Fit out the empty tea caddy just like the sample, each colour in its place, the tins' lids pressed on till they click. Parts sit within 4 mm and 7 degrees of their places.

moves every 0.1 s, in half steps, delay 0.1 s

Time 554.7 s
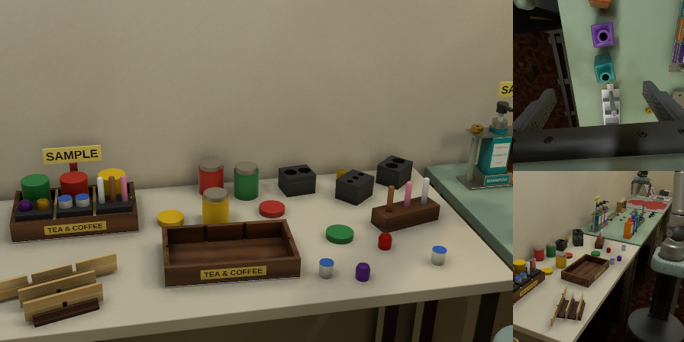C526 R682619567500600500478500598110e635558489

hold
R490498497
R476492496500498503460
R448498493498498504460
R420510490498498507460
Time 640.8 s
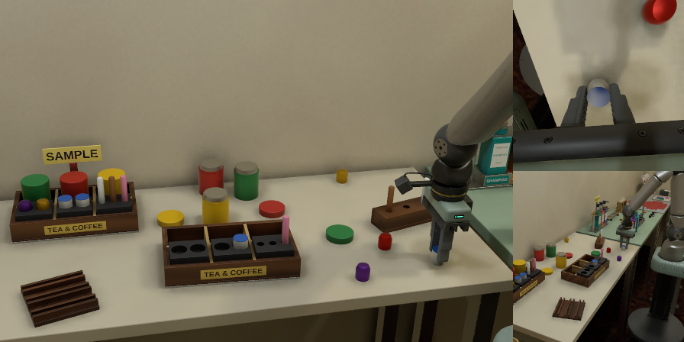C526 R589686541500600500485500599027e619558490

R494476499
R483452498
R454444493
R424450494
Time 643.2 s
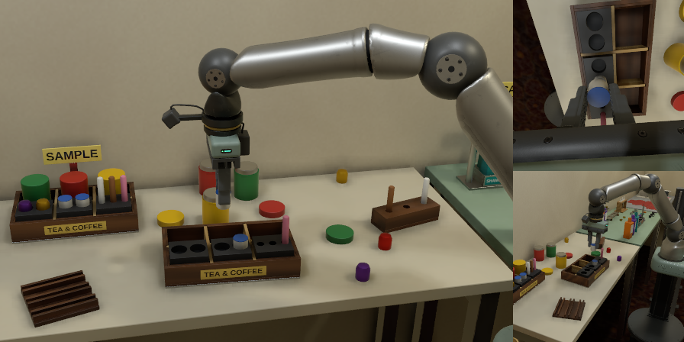C526 R486653531500600500485500599027e573581507

R500580500
R500558500
R500534500
R500516500
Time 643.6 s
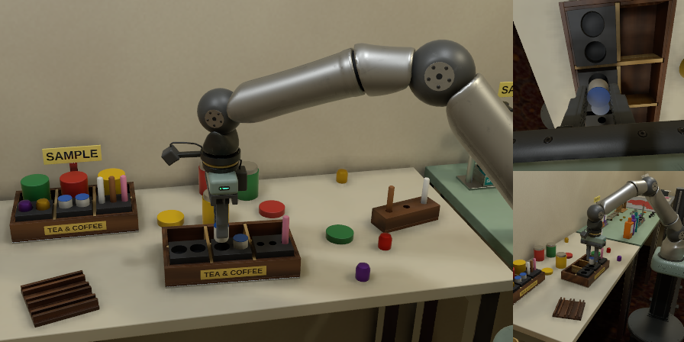C526 R485669531500600500485500599027e569584509

hold
hold
hold
R502500499
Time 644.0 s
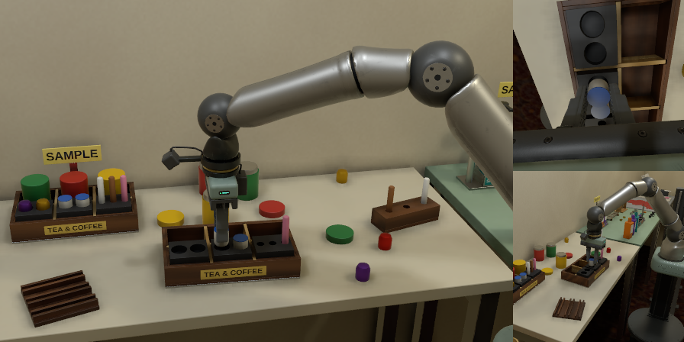C526 R485670531500600500485500599027e569585509

R502504499
R503508500
R501510502
R500510500
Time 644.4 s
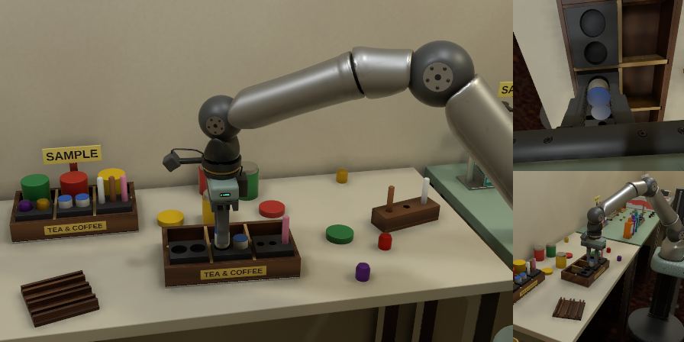C526 R486671531500600500485500599027e569585509

R500510500
R500512500
R500512500
R500512500
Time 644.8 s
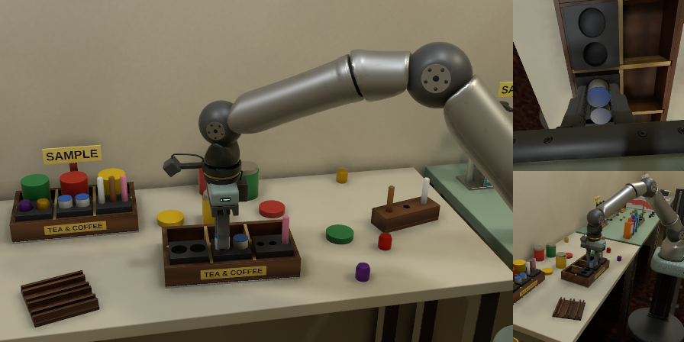C526 R486674531500600500485500599027e569585509

R500510500
hold
hold
R500500500500500500508
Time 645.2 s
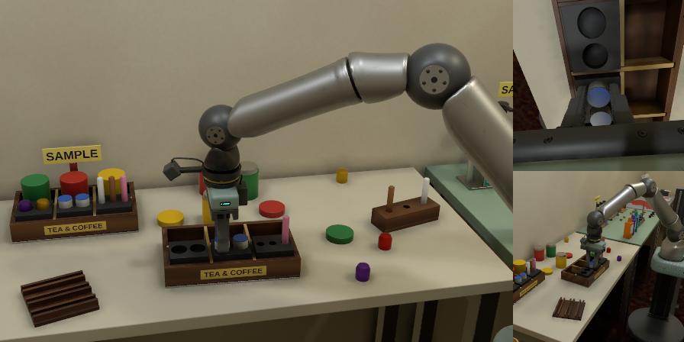C526 R486675531500600500485500599027e568586509

hold
hold
hold
hold
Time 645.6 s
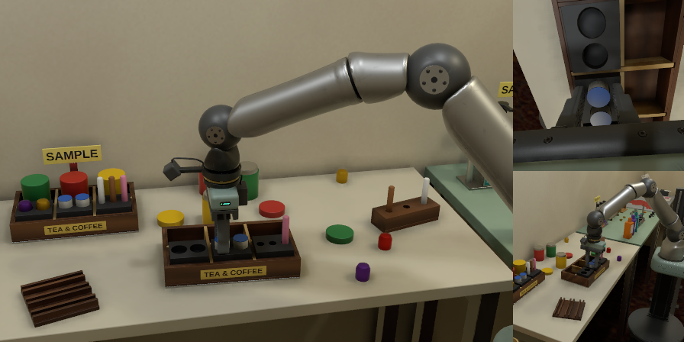C526 R486675531500600500485500599035e568586509

hold
R500476500500502500500
R503448500500504500500
R519430498500508500500
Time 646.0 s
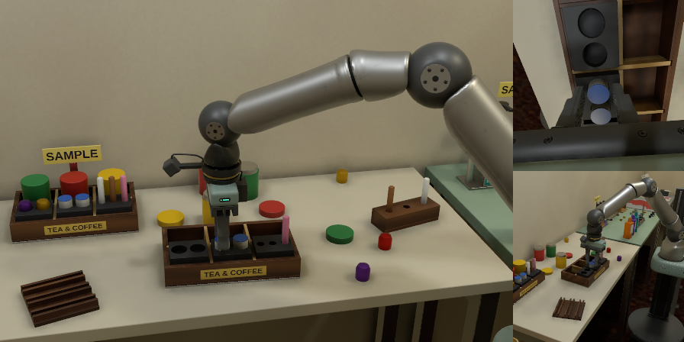C526 R486672531500600500486500599035e569585509

R539428497500510500510
R567450498500510500500
R589476496500508500500
R600494494499508498500
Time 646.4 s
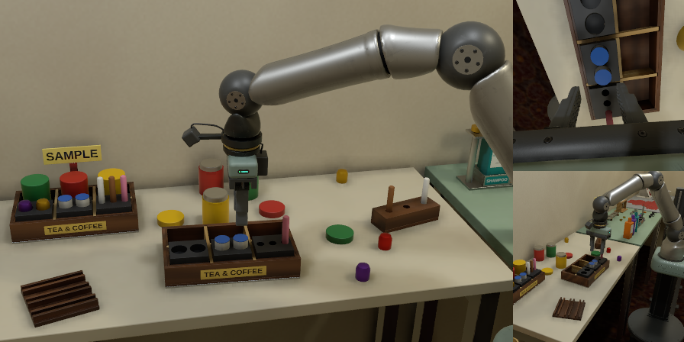C526 R497659530500600500493500600045e578576505

R602500493499508498500
R602502493500508500500
R602502493500508500500
R603502495499508498500
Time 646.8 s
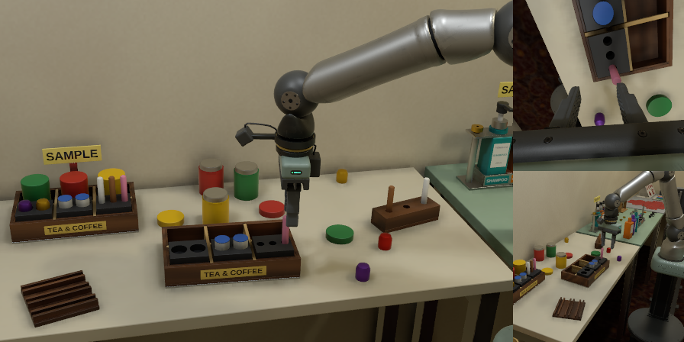C526 R520659528499600500499500600045e595566498

R600502494499508498500
R600508494500508500500
R595518494500508500500
R573544495499510498500
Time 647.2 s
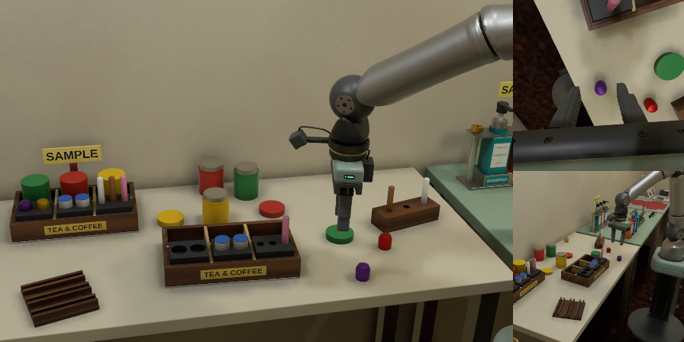C526 R542661527499600500506500600045e610559489

R547566498500510497500
R521562501
R506544498500502500500
R499524498
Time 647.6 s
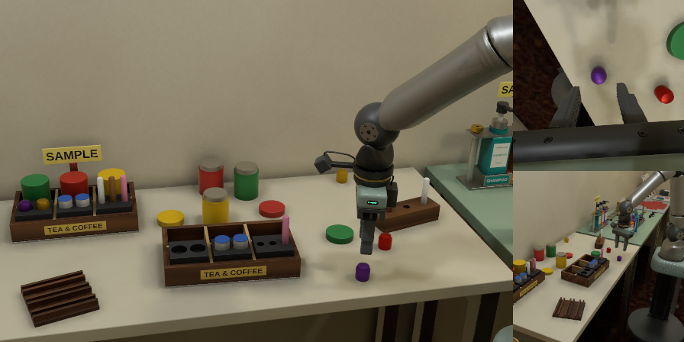C526 R551673527500600500511500599045e612559488

hold
R500500500
hold
R500504500
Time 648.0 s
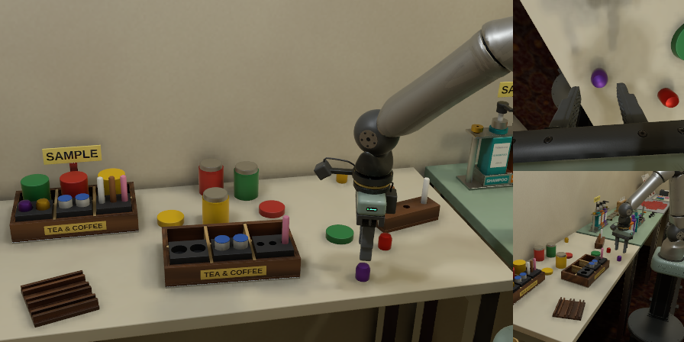C526 R551675527500600500511500599045e611559489

R501524502
R500546503
R498550501e475512533
R500542500
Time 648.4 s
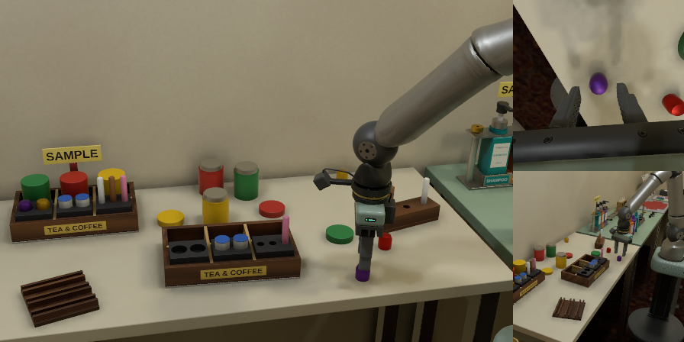C526 R551682527500600500511500599045e608560492

R501522502
R500506500
hold
R500500500500500500479
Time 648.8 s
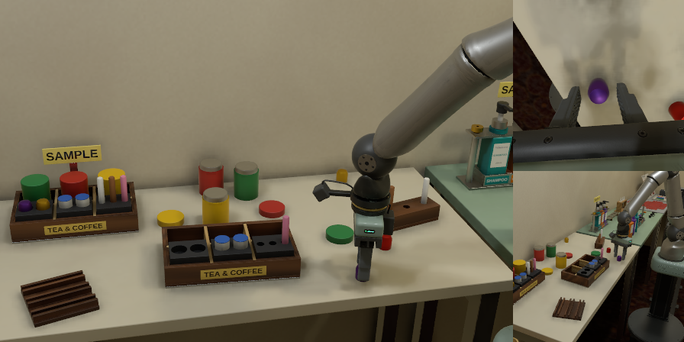C526 R551686527500600500511500599045e605562496

hold
hold
hold
hold
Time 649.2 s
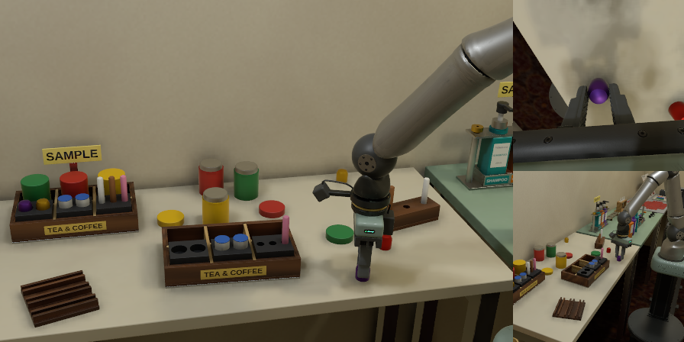C526 R551686527500600500511500599026e605562496

hold
R500474500
R500444500
R500420500
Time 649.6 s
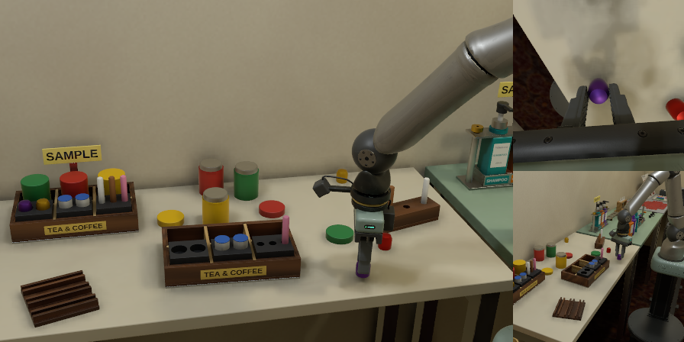C526 R551682527500600500511500599026e606561495

R497406500
R482406499
R460420501
R430452502
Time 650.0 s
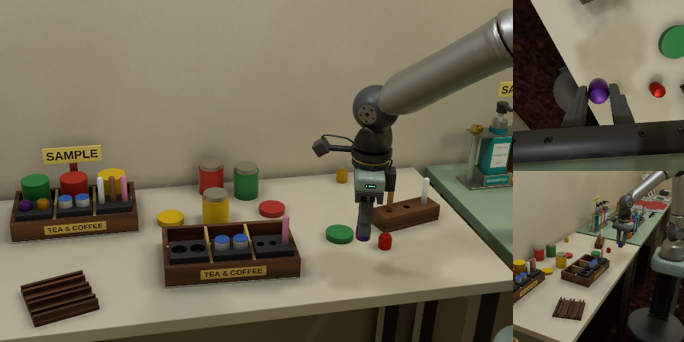C526 R548662527499600500511500599026e615558486

R408480499
R396498501
R394504502
R396506501
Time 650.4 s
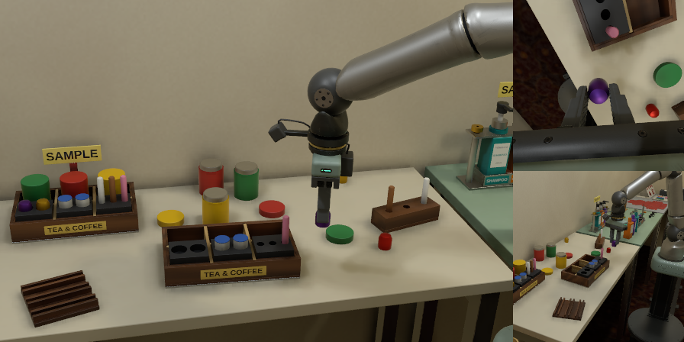C526 R528658527500600500511500599026e605561492

R395504499e427538543
R395504499
R394504502
R396504501
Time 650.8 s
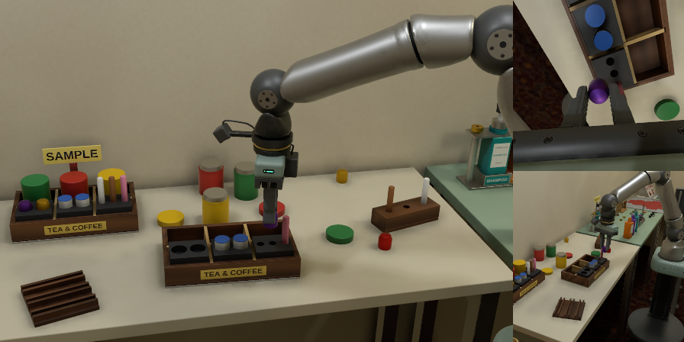C526 R504659527500600500511500599026e588569501

R396504501
R396504501
R398506500
R406518501
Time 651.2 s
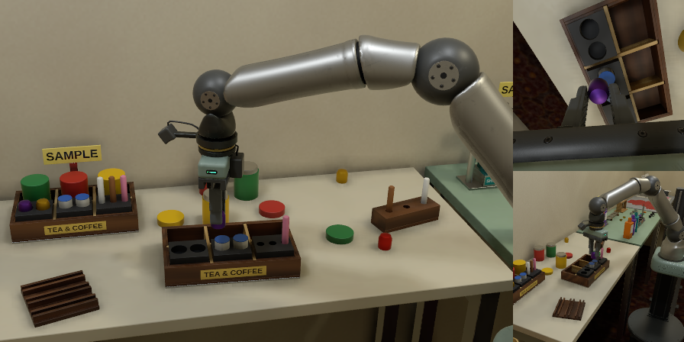C526 R481659528500600500511500599026e570583506

R419532501
R447544501
R476546502
R493530501
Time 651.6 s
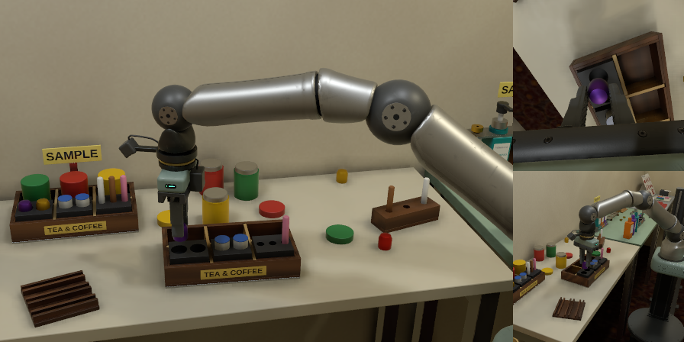C526 R467667528500600500511500599026e555599506

R498514501
hold
hold
hold
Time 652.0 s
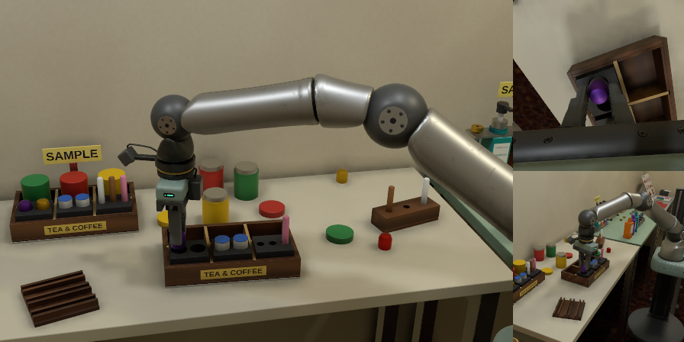C526 R466670528500600500511500599026e553601507

R502500499
R502504499
R502506499
R500508500
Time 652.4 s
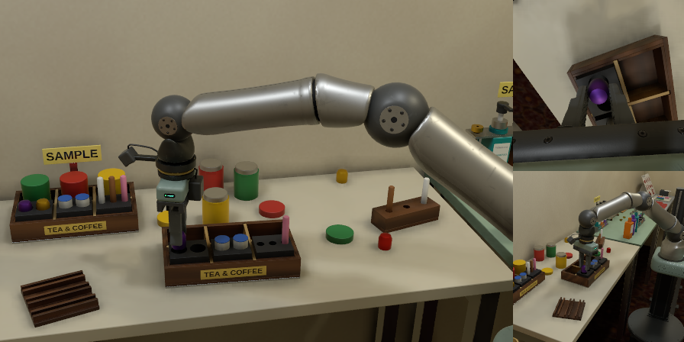C526 R466671528500600500511500599026e554601507

R500510500
R500512500
R500512500
R500510500
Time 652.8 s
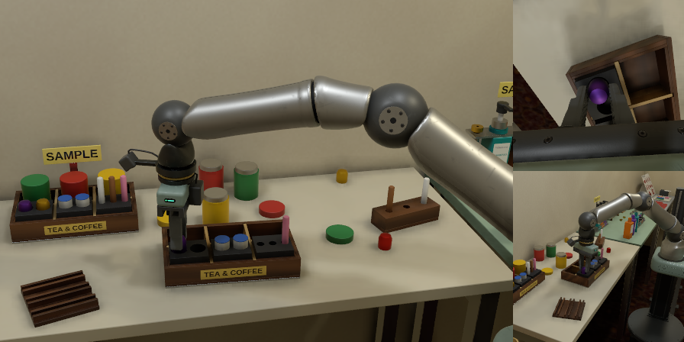C526 R466673528500600500511500599026e554601507

R500510500
R500512500
hold
R500502500
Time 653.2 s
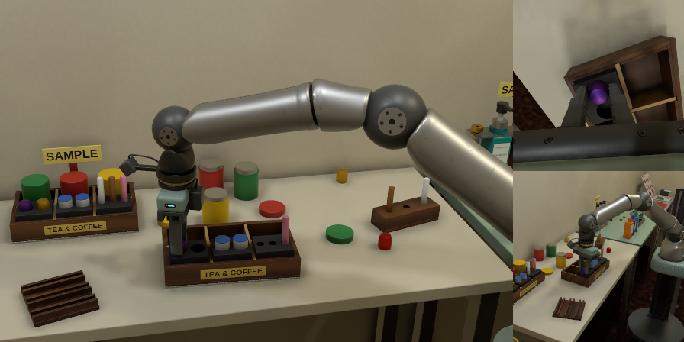C526 R466675528500600500511500599026e553602507

R500500500
hold
R500500500500500500509
hold
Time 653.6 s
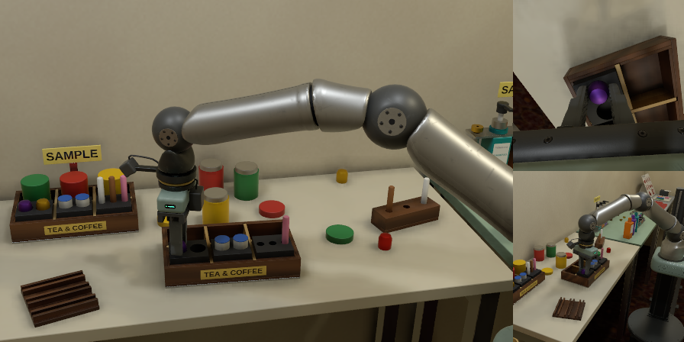C526 R466676528500600500511500599026e553602507

hold
hold
hold
hold
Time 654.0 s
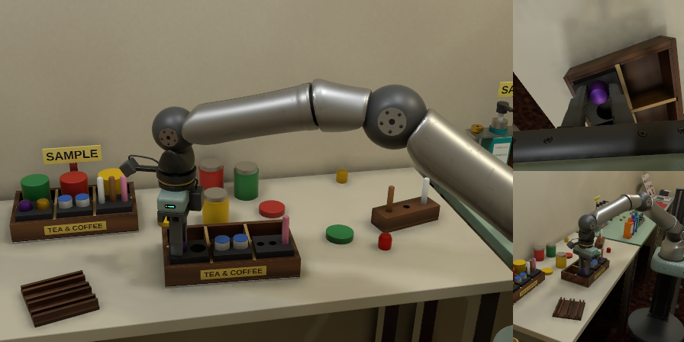C526 R466676528500600500511500599035e553602507

hold
hold
R498472501501500504500
R495446509502500512500
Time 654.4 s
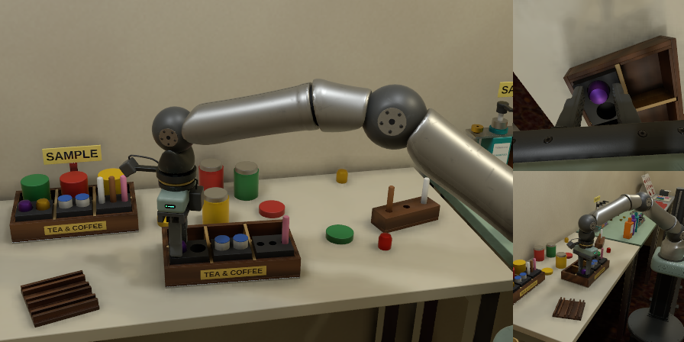C526 R466675528500600500511500599035e553602507

R492446535502500519500
R487468561502500522540
R483500585502500522500
R482524599502500522500
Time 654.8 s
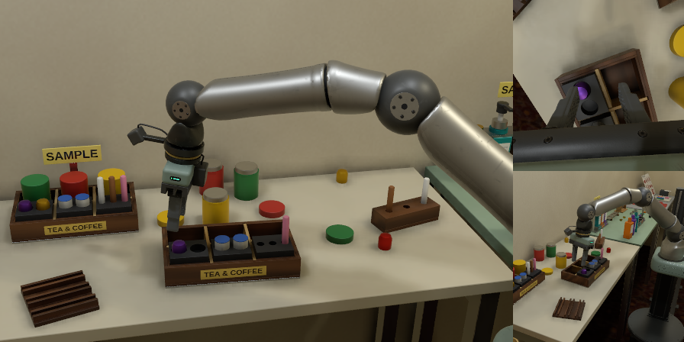C526 R464666537485599502511500599064e558596509

R482538606502500522500e509530559
R481538605503500523500e509538559
R480538603503500523500e505544555
R482538599503500520500e503552552
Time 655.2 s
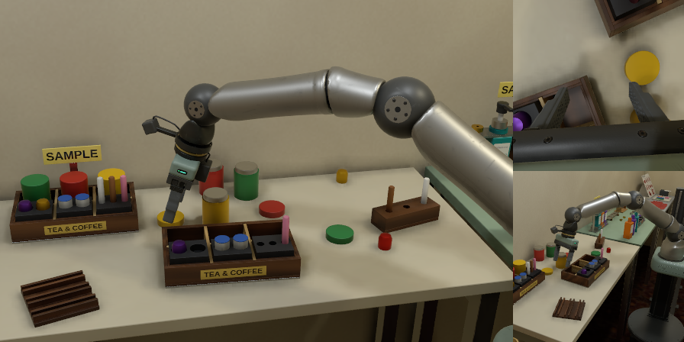C526 R460674560469595503511500599075e560603521

R486530582502500516500
R490522559500500510500
R495510529
R499504508501502502500
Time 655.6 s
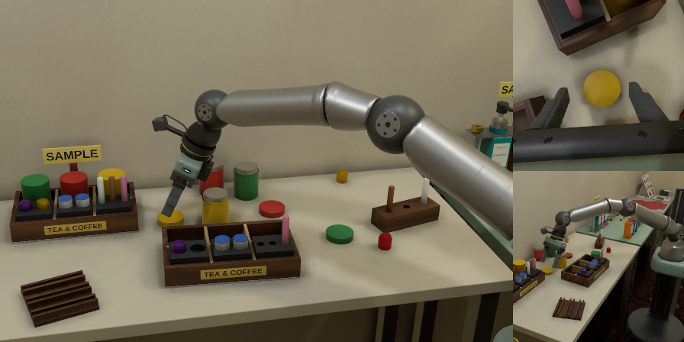C526 R457679577460592504511501599075e560614531

hold
hold
R499520498
R499540498
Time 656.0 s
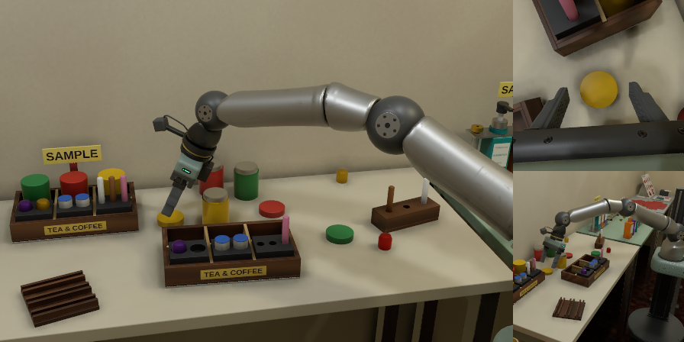C526 R457680577460591505512500599075e560615531

R499544498
R500532500
R500518500
hold
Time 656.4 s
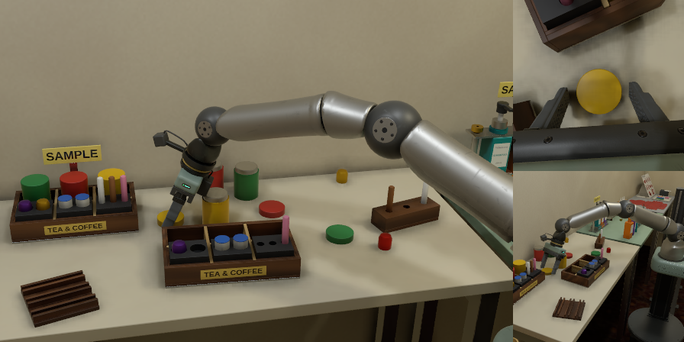C526 R457688576460591505512500599075e559617532

hold
R500500500500500500471
hold
hold
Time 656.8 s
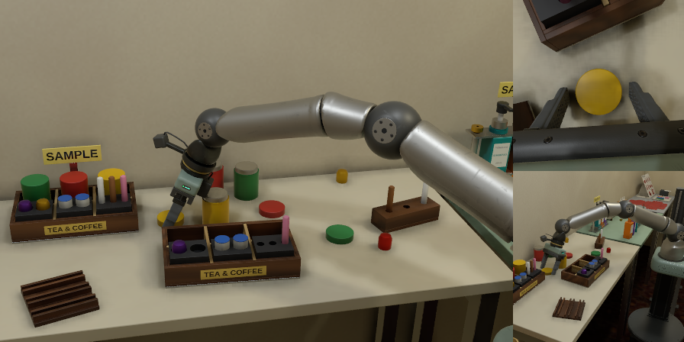C526 R457689576460591505512500599061e559617532

hold
hold
hold
R500476500500502500500
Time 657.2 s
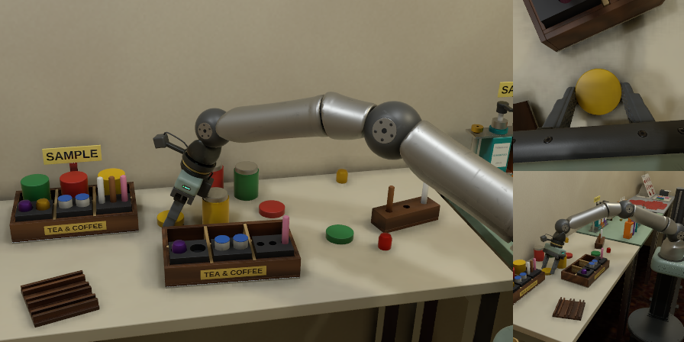C526 R457689576460591505512500599056e559617532

R501448502500506500500
R501422502500510500500
R501412502500514500500
R510412500500516500500
